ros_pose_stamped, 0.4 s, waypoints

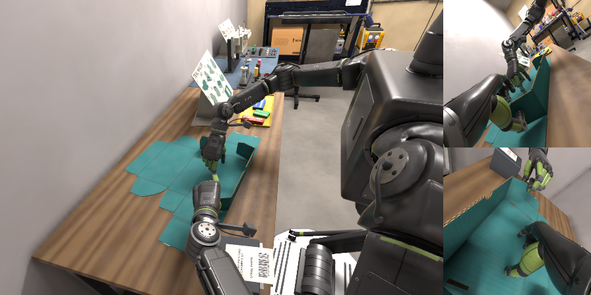R 471 -18 17, 0 -1 -100, 0 100 -1, 52, tips 15 1 124, 15 92 126, 6 44 74, -10 40 66, -21 39 60. L 408 137 63, 22 -51 -83, -33 76 -56, 28, tips 16 -17 106, 16 -76 108, 6 -44 75, -10 -40 67, -21 -39 60. Base. Camera 204 490 592, 34 -70 -63, -92 -40 -5
right_pose: {position: {x: 0.4712, y: -0.0180, z: 0.0172}, orientation: {x: 0.002, y: 1.000, z: -0.005, w: 0.000}}
right_gripper: {position: 0.0518}
right_thumb: {thumb_x: 0.0151, thumb_y: 0.0012, thumb_z: 0.1244}
right_index: {index_x: 0.0148, index_y: 0.0923, index_z: 0.1257}
right_middle: {middle_x: 0.0063, middle_y: 0.0437, middle_z: 0.0739}
right_ring: {ring_x: -0.0103, ring_y: 0.0400, ring_z: 0.0662}
right_little: {little_x: -0.0214, little_y: 0.0388, little_z: 0.0599}
left_pose: {position: {x: 0.4081, y: 0.1369, z: 0.0631}, orientation: {x: -0.196, y: 0.936, z: -0.286, w: 0.059}}
left_gripper: {position: 0.0280}
left_thumb: {thumb_x: 0.0162, thumb_y: -0.0171, thumb_z: 0.1065}
left_index: {index_x: 0.0164, index_y: -0.0763, index_z: 0.1080}
left_middle: {middle_x: 0.0060, middle_y: -0.0437, middle_z: 0.0746}
left_ring: {ring_x: -0.0098, ring_y: -0.0402, ring_z: 0.0666}
left_little: {little_x: -0.0212, little_y: -0.0392, little_z: 0.0600}
base: {forward: 0.0000, left: 0.0000, turn_left: 0.000}

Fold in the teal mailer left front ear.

right_pose: {position: {x: 0.4694, y: -0.0190, z: 0.0062}, orientation: {x: 0.003, y: 1.000, z: -0.021, w: -0.001}}
right_gripper: {position: 0.0546}
right_thumb: {thumb_x: 0.0154, thumb_y: 0.0008, thumb_z: 0.1239}
right_index: {index_x: 0.0142, index_y: 0.0988, index_z: 0.1249}
right_middle: {middle_x: 0.0061, middle_y: 0.0437, middle_z: 0.0743}
right_ring: {ring_x: -0.0098, ring_y: 0.0405, ring_z: 0.0656}
right_little: {little_x: -0.0213, little_y: 0.0389, little_z: 0.0597}
left_pose: {position: {x: 0.3957, y: 0.0827, z: 0.0747}, orientation: {x: -0.067, y: 0.938, z: -0.340, w: 0.024}}
left_gripper: {position: 0.0274}
left_thumb: {thumb_x: 0.0160, thumb_y: -0.0174, thumb_z: 0.1068}
left_index: {index_x: 0.0164, index_y: -0.0764, index_z: 0.1082}
left_middle: {middle_x: 0.0060, middle_y: -0.0438, middle_z: 0.0742}
left_little: {little_x: -0.0209, little_y: -0.0392, little_z: 0.0601}
base: {forward: -0.0002, left: -0.0001, turn_left: 0.000}
